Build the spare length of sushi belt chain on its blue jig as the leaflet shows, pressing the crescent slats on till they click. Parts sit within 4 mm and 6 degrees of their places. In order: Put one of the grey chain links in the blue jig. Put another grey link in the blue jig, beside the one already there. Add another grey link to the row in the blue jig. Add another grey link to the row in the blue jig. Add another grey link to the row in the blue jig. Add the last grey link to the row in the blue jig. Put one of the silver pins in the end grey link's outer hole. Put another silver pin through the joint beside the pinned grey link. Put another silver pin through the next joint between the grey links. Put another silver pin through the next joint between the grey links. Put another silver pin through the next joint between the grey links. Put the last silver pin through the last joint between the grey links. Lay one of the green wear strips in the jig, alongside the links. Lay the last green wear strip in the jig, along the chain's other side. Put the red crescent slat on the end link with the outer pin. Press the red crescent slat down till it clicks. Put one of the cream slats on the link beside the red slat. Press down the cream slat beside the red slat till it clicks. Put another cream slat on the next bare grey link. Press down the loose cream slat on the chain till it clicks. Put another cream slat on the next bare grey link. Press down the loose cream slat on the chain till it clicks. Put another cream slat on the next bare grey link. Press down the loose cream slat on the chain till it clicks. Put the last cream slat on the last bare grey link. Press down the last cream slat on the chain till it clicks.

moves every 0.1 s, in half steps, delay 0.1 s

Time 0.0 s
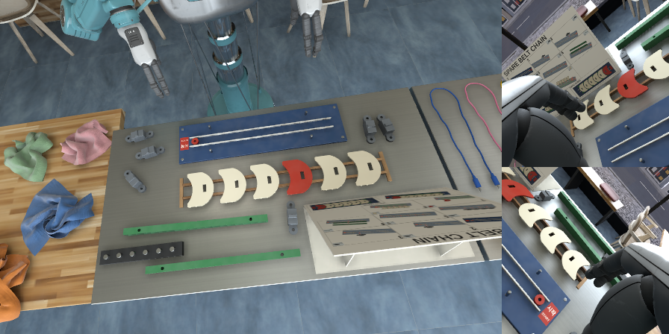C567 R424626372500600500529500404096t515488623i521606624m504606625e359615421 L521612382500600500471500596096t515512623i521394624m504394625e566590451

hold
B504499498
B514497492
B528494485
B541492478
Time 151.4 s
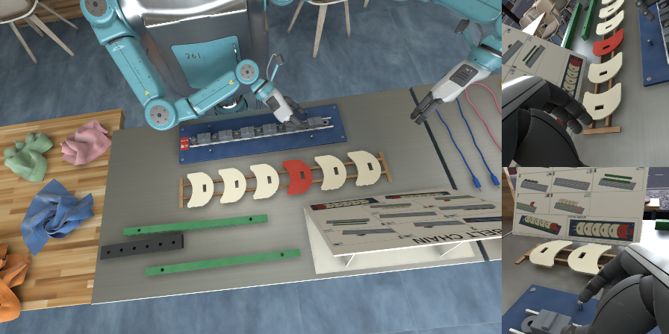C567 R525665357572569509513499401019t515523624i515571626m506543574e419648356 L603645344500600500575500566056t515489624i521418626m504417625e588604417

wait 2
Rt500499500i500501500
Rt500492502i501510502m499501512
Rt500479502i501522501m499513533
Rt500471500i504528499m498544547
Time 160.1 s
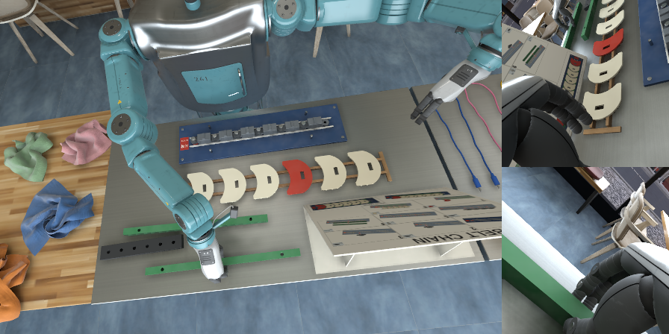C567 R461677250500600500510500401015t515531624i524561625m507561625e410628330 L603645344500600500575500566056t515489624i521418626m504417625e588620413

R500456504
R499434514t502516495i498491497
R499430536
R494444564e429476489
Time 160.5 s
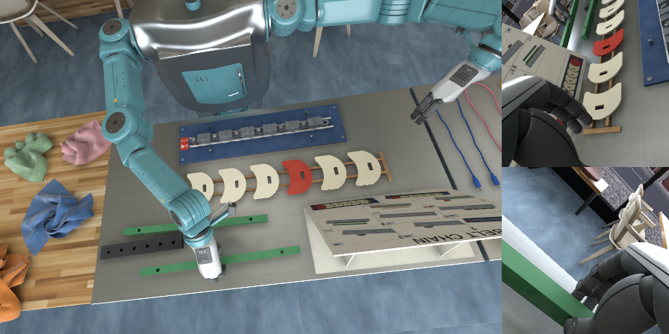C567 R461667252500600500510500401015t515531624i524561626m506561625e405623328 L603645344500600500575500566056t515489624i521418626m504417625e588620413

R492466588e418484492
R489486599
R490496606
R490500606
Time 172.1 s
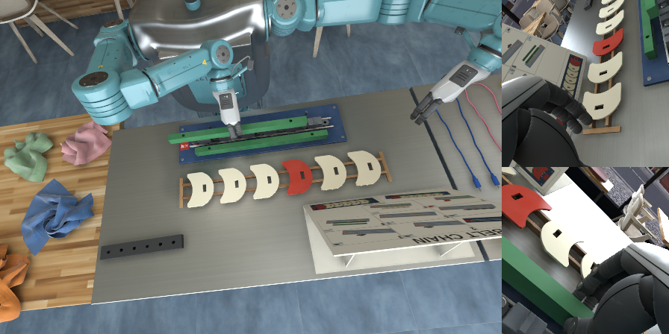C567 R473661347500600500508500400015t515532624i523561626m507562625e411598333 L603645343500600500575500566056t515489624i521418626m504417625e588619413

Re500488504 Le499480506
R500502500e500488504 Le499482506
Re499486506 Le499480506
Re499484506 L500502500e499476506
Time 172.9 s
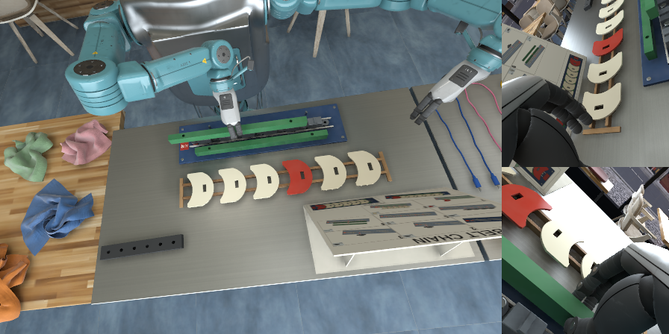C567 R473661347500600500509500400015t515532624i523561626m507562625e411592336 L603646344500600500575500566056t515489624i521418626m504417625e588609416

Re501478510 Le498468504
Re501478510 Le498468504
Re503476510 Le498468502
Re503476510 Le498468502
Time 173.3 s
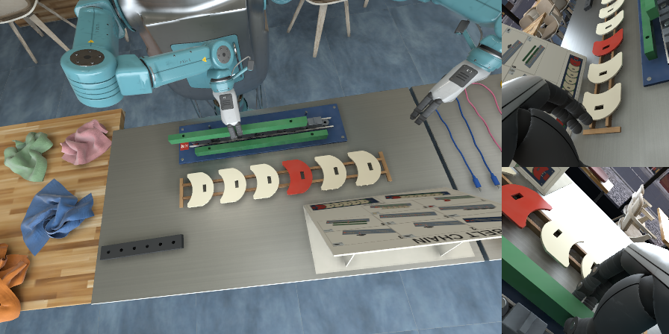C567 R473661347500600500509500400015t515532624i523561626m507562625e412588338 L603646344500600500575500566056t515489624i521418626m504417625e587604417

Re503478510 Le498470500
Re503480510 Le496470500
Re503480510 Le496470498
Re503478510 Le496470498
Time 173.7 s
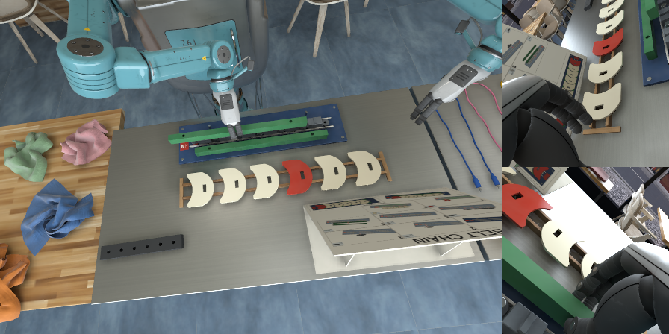C567 R473661347500600500508500400015t515532624i523561626m507562625e413583340 L603646344500600500575500566056t515489624i521418626m504417625e587596417

Re505480511 Le496472496
Re503480510 Le494474495
Re503480510 Le494474495
Re503480510 Le495474493
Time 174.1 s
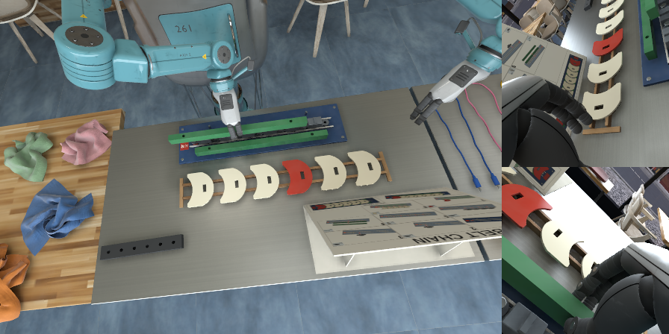C567 R473661347500600500509500400015t515532624i523561626m507562625e414579343 L603646343500600500575500566056t515489624i521418626m504417625e586590416

Re505482511 Le493476493
Re505480511 Le493476491
Re505482511 Le493476491
Re503482510 Le493478491
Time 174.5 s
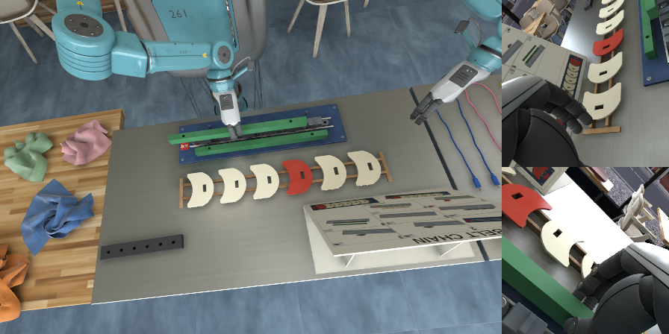C567 R473662347500600500509500400015t515532624i523561626m507562625e415575345 L603646344500600500575500566056t515489624i521418626m504417625e584585414

Re503484510 L500498500e493480491
R498496500e503486508 L500498500e493484491
Re501488506 Le493486491
Re501490506 Le495488493
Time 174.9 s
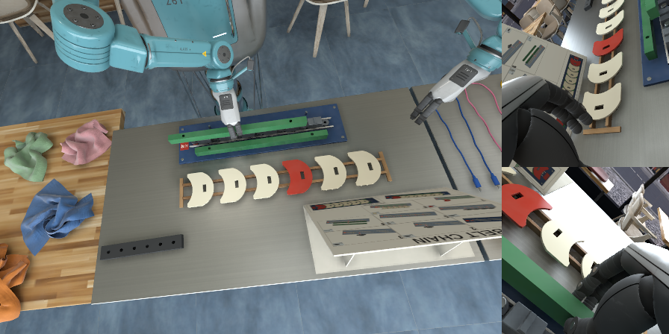C567 R473661347500600500508500400015t515532624i523561626m507562625e416572347 L603646344500600500575500566056t515489624i521418626m504417625e583582412

Re501492506 Le495490493
hold
Re502494502 L500498500e496492496
Rt501517495i499490497
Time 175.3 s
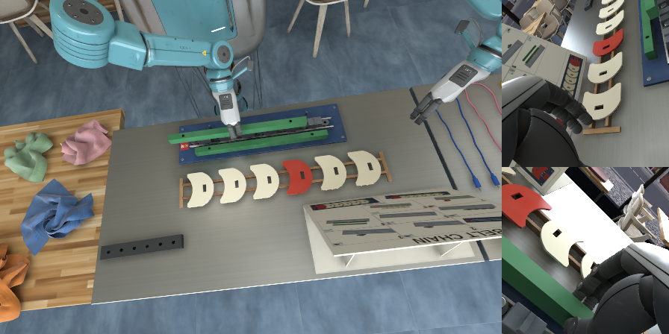C567 R473661347500600500509500400015t515532624i523561626m507562625e416571348 L603646344500600500575500566056t515489624i521418626m504417625e582580411

hold
hold
hold
R522496524e505522507
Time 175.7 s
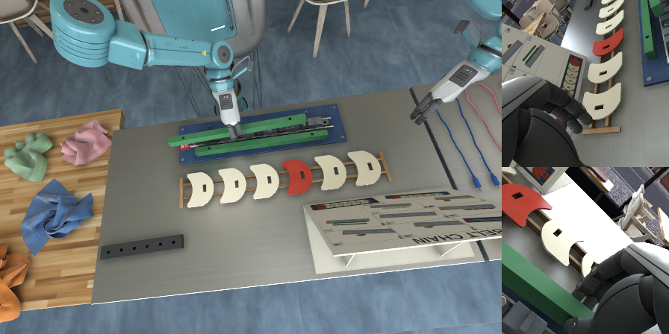C567 R473661347500600500509500400015t514531624i524561626m507562625e416571348 L603645344500600500575500566056t515489624i521418626m504417625e582580410

R543496550500498500500e518550518
R560502570e529572531
R563508572e534584541
R551524559e526584545
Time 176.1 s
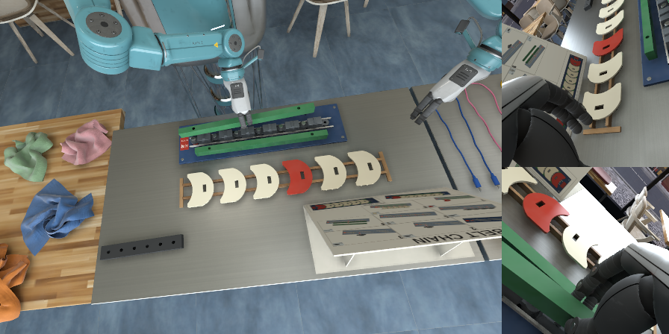C567 R484662360500600500509500400015t514531624i524561626m507562625e422585354 L603645344500600500575500566056t515489624i521418626m504417625e581580410

R532536539e514574542
R516528520500498500500e504544526
hold
hold
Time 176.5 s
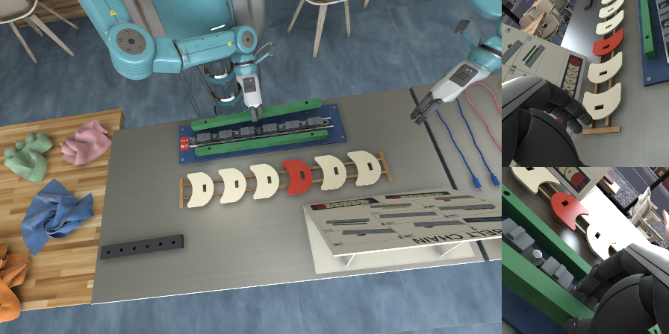C567 R488667365499600500510500400015t514531624i524561626m507562625e424595360 L603645344500600500575500566056t515489624i521418626m504417625e581580410

hold
R500502500498506498500t503517495
R500506502498510498500e499520510
R500506502498510498500
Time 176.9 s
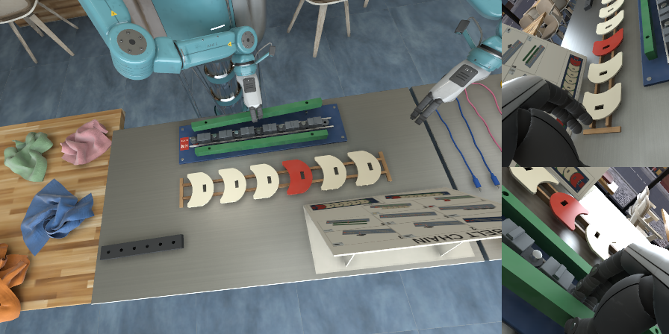C567 R488668365500600499507499400015t514531624i524560626m507562625e424595360 L603645344500600500575500566056t515489624i521418626m504417625e581580410

R500506500e495522512
R500504500e493520511
R500504500e493518509
R500508500e495516508
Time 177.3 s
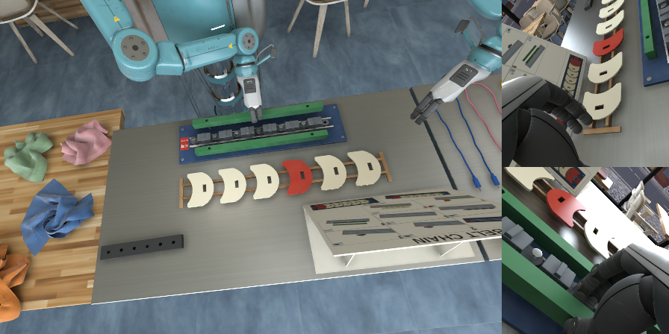C567 R488669365501600499504499400015t514531624i524561626m507562625e422601363 L603645344500600500575500566056t515489624i521418626m504417625e581580410

R500510500e495518510
R500512500e495518512
R500516500e495518512
R500520502e497520514
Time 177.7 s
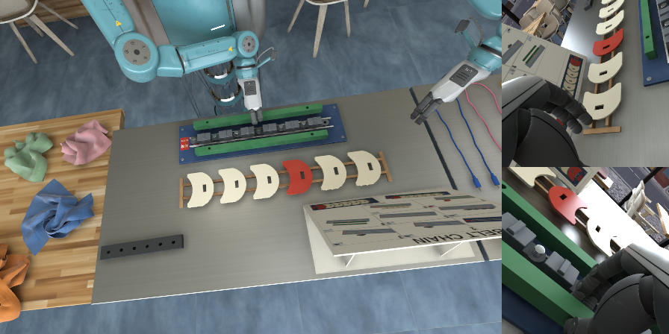C567 R488672365501600499504499400015t514531624i524561626m507562625e421604365 L603645344500600500575500566056t515489624i521418626m504417625e581580410

R498520500e497520514
R500512500
Rt504517494m499493497
hold
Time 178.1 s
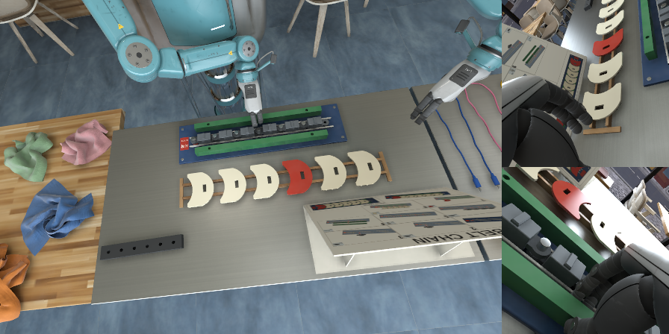C567 R488675365501600499504499400015t515531624i524561626m506562625e420607367 L603645344500600500575500566056t515489624i521418626m504417625e581580410

hold
Lt500501500i500497500
Lt500512500i500485497m500492499
Lt499528496i500469492m500480497
Lt500539488i500461485m500463489
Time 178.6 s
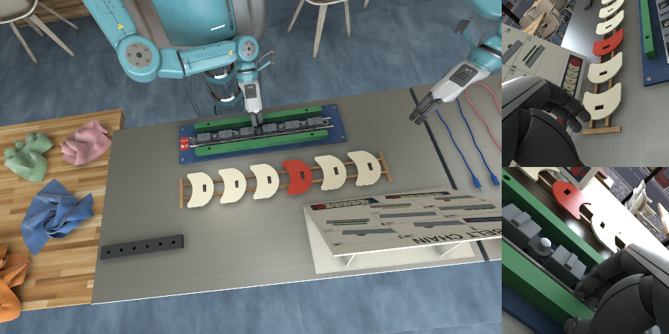C567 R488675365501600499504498400015t515531624i524561626m506562625e420607367 L603645344500600500575500566070t515496625i521408624m504413625e581580410

Lt499533484i500471486m500464485
Lt499520486i500482489m501476489
Lt500509491m501487492
Lt501504496
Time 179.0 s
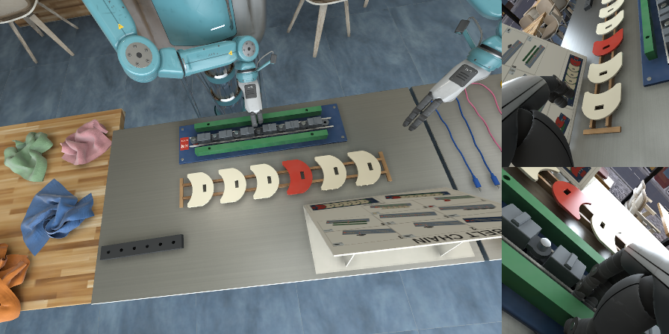C567 R488675365501600499504498400015t515531624i524561626m506562625e420607367 L603645344500600500575500566096t514534609i521372609m504374611e581580410

hold
R500502500t502509498i499495499m500497499 L488502495500496500500t501495505i500507506m500507506
Rt500499500i500499500m500499500e497508506 L465508487500488500500t500488509i500513510m500512510
Ri500501500m500501500 L436514476500480500500t500488509i500514511m500513510
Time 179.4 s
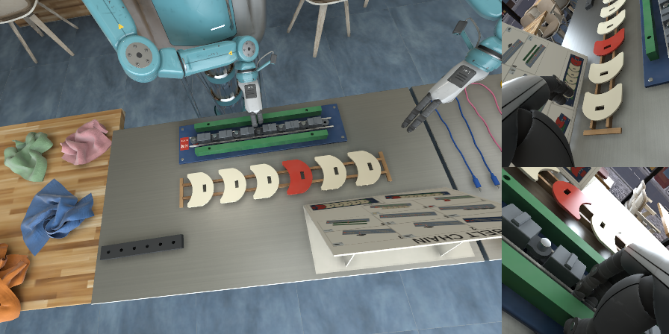C567 R488675365501600498504498400016t514530624i524561626m506562625e420607367 L599646342500600500573500569096t515531611i521376613m504376614e582579413

R498502500500502500500t500499500i500502500m500502500e495514510 L411520467500472500500t500491506i500507504m500506504
Rt500499500i500503500m500503500e493516511 L395522462500468500500t500494504i500505503m500505503
Rt500498500i500503500m500503500 L389522459498466500500t500498502i500504502m500502500
R500488500t501496500i500506499m500506500e493512505 L387524459498464500500t500496501i499511505m500506502
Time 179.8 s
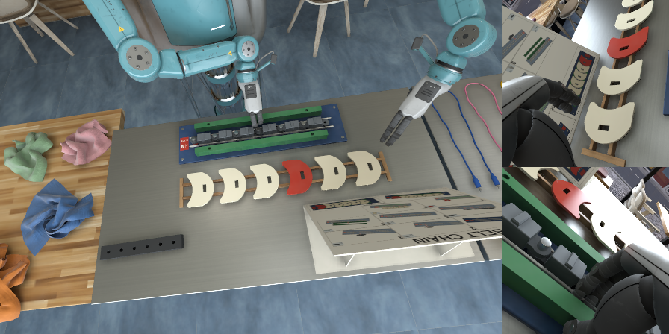C567 R488675365501600498504498400021t514529624i524564626m506564625e419610369 L579651335501600501556499583096t515521618i521386619m505384620e584578418

R500468500t501497500m500506500e489512505 L387524459500464502500t500504497i499500500m500501501
R486452495502496500500i499503499e470514497 L388522457500466502500t500501499i500497499
R462444480502490502500m500499500e443516491 L388522457498466502500t500494502i500501500m500501500
R431452465502484502500e407518485 L387524459498464500500t500480507i500512504m500506501
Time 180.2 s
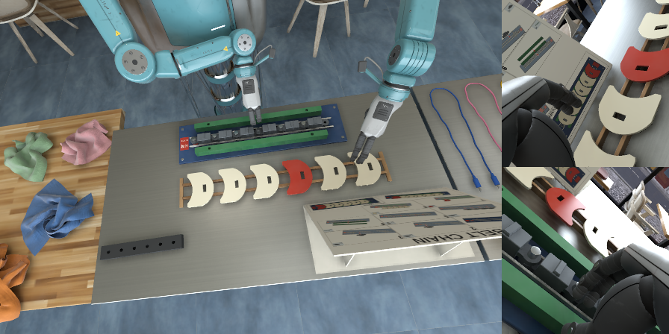C567 R485666363501600499507499400028t515526624i524568625m506569625e412613368 L555656326500600501534499594096t515520618i521388620m505386621e581582413

R404466451502478502500e378502472 L390522457498464500500t500500501i500499499m500499500
R387478445502474500500e359478460 L390522457498464500500t500507498i500493498
R381480442500474500500e353458464 L392524456498464500500t500510496i500491497
R381482444500474500500e351446478 L397530460498466500500
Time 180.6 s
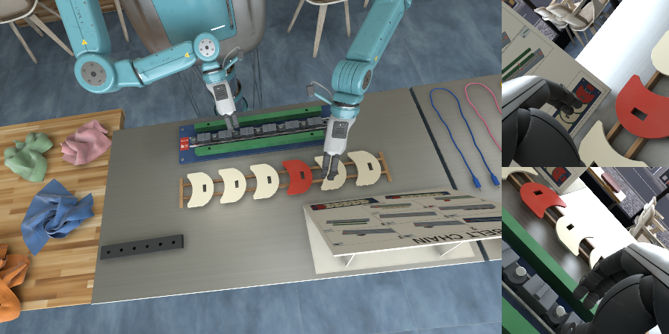C567 R463660353500600500524500403027t515526624i523568625m506568625e384609362 L532661317500600500509500600096t515519619i521386620m505385621e572595402

R383482447500472500500e354438492 L407540465500468500500
R382484449500472500500e357430506 L430550473500476500500
R380482448500472500500 L459554484500486498500
R380482448502474500500 L482544494
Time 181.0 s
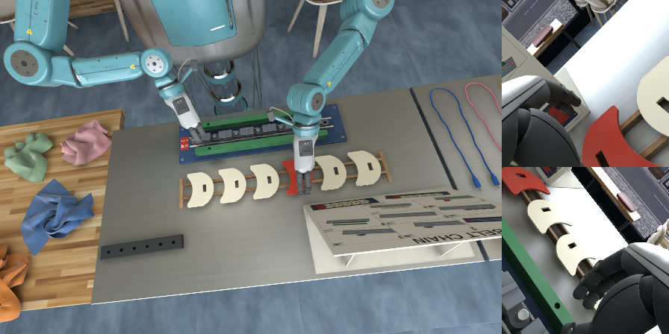C567 R438657341500600500543500410027t515526624i523568625m506568625e354595363 L517670311500600501491499600096t515521618i521385619m505385621e558607393

R382482451502474500500 L494522499
R382482453500474500500 L500506500498500500500
R380482452500472500500e420420555
R380484452502472500500e437424550
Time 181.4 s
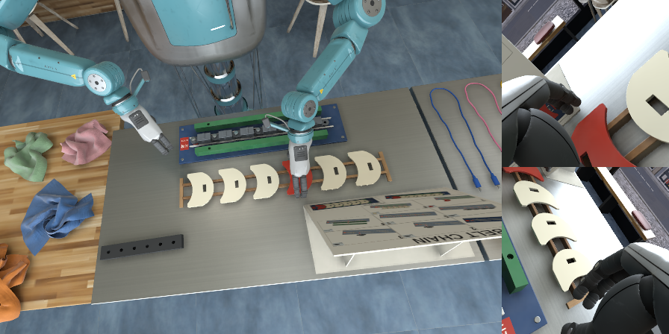C567 R416653333500600500558500419027t515526624i523568625m506568625e337583371 L516673311500600500490500600096t515521618i521385619m505385621e556608393

R382482453502472500500e454434544
R388484457500474500500e466446537
R397484460498478500500
R405486465500480500500
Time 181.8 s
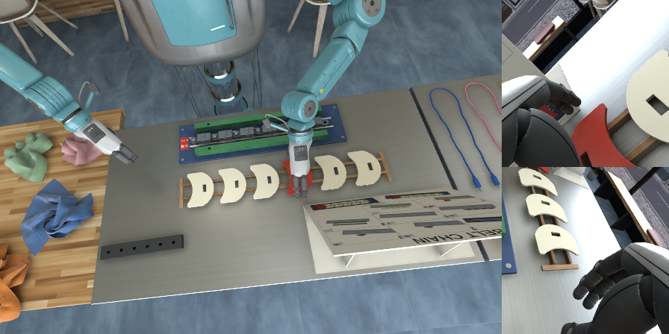C567 R389650322500600500574500432027t515526624i523568625m506568625e325567382 L516673311500600500490500600096t515521618i521385619m505385621e556608393

R403486465502478500500
R399484464500474500500
R410486469500476500500
R428488475500480500500
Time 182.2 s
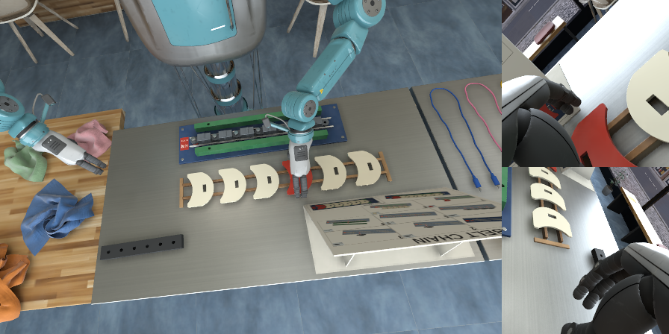C567 R368646315500600500584500445027t515526624i523568625m506568625e324567385 L516673311500600500490500600096t515521618i521385619m505385621e556608393

R455492484500488500500
hold
R498500500
hold
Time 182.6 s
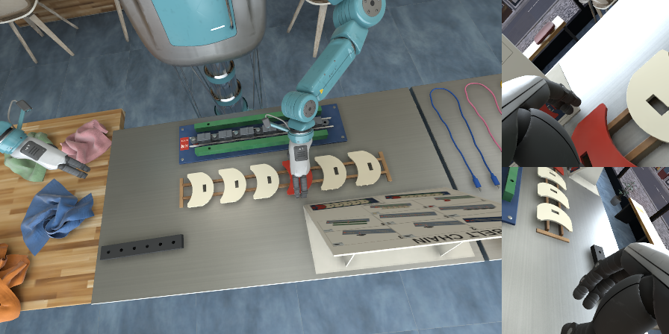C567 R363645313500600500586500450027t515526624i523568625m506568625e324568385 L516673311500600500490500600096t515521618i521385619m505385621e556608393

hold
L500506500
L502516500
L502524500
L500524500500500502500
